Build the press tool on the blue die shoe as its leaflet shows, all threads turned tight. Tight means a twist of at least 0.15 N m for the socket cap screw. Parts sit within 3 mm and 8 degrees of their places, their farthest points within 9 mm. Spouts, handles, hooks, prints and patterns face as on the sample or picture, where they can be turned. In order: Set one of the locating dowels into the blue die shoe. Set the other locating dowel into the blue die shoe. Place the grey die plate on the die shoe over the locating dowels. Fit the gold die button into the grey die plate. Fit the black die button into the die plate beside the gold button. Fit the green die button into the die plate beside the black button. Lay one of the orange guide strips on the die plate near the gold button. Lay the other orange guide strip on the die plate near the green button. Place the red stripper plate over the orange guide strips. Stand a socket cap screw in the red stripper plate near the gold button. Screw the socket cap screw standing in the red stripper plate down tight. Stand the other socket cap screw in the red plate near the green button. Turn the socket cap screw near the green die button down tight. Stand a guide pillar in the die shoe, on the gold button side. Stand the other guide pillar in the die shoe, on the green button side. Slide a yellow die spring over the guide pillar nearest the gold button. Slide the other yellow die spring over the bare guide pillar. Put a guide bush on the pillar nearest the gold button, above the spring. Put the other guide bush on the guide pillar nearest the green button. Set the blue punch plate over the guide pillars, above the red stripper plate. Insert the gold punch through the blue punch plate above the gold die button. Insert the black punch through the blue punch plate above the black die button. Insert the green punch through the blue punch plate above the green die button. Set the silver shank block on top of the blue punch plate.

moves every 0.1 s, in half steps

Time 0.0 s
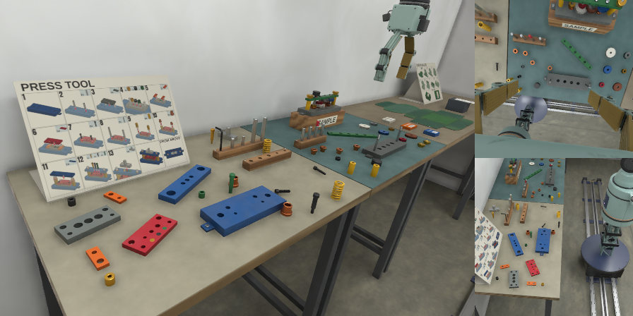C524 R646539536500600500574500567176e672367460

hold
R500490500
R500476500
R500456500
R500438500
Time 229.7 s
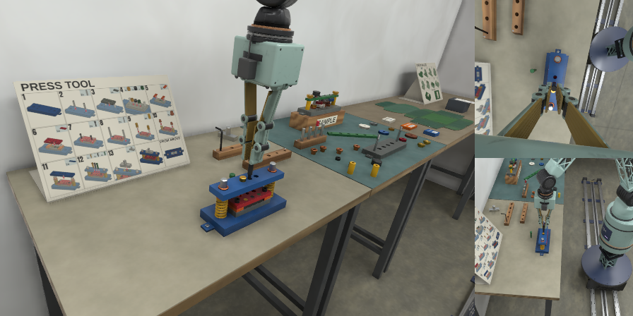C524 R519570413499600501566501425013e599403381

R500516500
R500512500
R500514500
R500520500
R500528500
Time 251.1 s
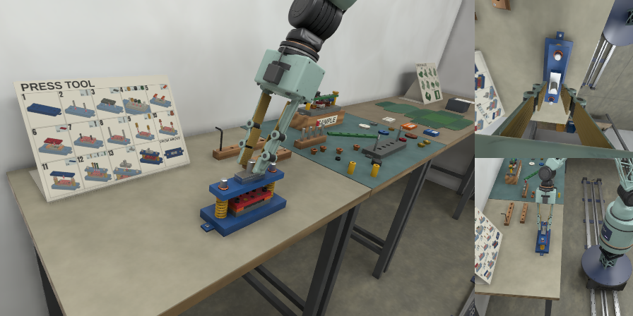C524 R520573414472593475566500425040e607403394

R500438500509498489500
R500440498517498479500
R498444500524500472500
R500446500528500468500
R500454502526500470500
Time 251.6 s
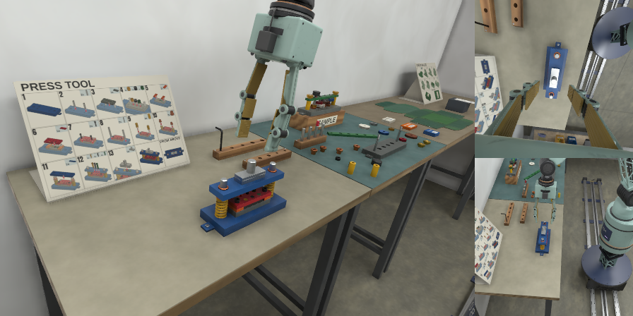C524 R520557413488599490566500425080e612398382

R498466502521500477500
R500480502512500486500
R500492502505500493500
hold
hold
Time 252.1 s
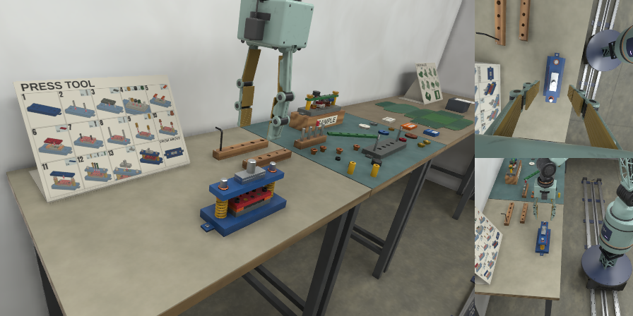C524 R520552414500600500566500425080e609398378

hold
hold
hold
hold
hold
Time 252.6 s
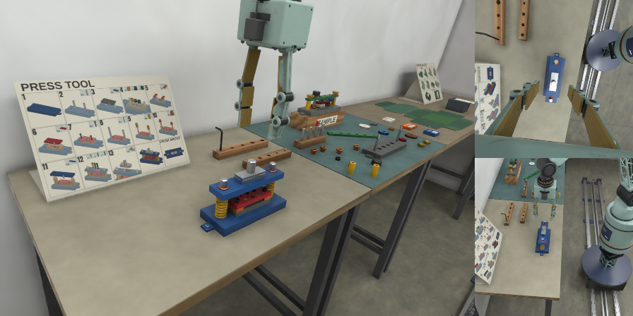C524 R520552414500600500566500425080e609399378

hold
hold
hold
hold
hold
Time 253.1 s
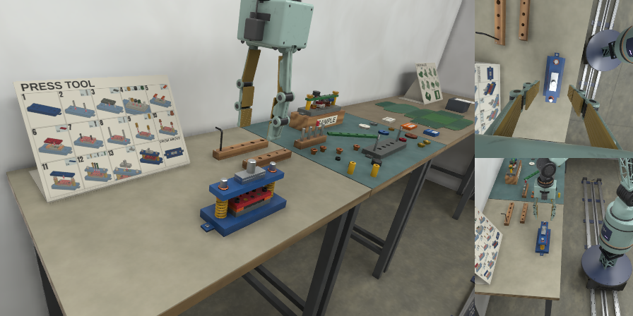C524 R520552414500600500566500425080e609399378

done
